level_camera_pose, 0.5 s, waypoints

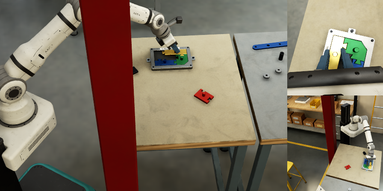R 120 1476 1606, 44 88 17, 35 0 -93, 27. Base. Camera 1517, -1 75 67, 100 2 0
R530869652544588517535500407027 B500500500

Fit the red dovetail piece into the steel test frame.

R534859640543588519540500409034
